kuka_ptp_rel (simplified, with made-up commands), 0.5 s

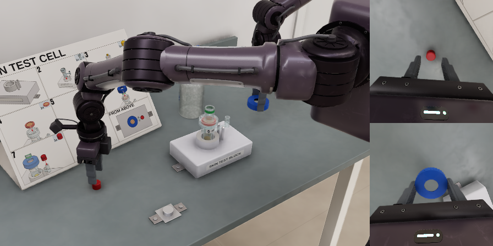R joints 98 47 -122 112 -63 -5 -72, 416 -211 95, 1 0 -100, -69 72 -1, 65. L joints 89 33 -126 59 -57 16 -27, 585 321 49, 0 0 -100, 52 -85 0, 45. Torso joints 894. Base. Camera -165 915 844, 51 -66 -56, -78 -63 3

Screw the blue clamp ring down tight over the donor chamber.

R: PTP_REL {A1 6.82, A2 -12.78, A3 4.82, A4 8.59, A5 -3.96, A6 5.64, A7 -21.75}
R: GRIP(55.1)
L: PTP_REL {A1 0.18, A2 0.06, A3 0.02, A4 0.13, A5 -0.15, A6 0.02, A7 0.01}
SET_torso({t1 -1.5})
